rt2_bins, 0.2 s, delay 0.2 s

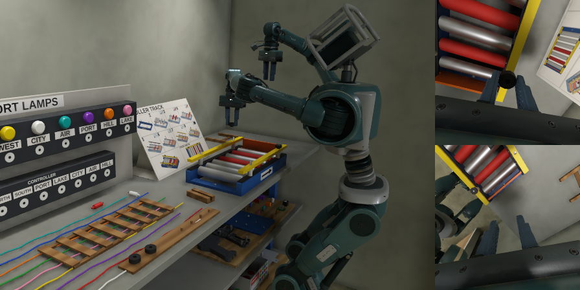R 371 -219 1207, 0 -1 -100, 83 -56 0, 32. L 493 -90 1009, -1 0 -100, 100 -8 -1, 29. Base. Camera -39 1488 1365, 34 -90 -27, -93 -36 4

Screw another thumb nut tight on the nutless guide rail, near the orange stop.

0 128 128 128 128 128 128 180 129 120 116 127 128 129 218 128 128 128
